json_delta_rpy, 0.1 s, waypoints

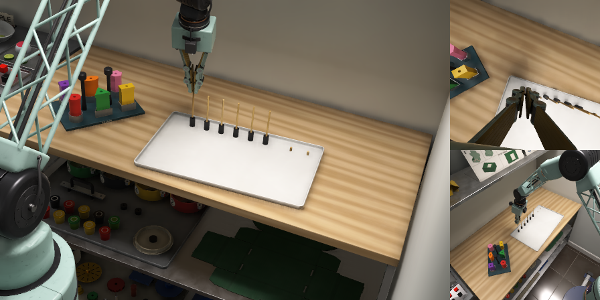R 888 -7 1008, 20 5 -98, 26 -97 0, 4. Base. Camera -691 -732 1987, 76 29 -57, 40 -91 7

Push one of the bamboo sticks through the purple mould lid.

{"arm": {"position": {"x": -2.0, "y": 12.5, "z": 47.0}, "rotation": {"roll": 0.0, "pitch": 0.3, "yaw": 0.0}, "grip": 0.00}, "base": {"forward": 0.0, "left": -0.2, "turn_left": 0.0}}
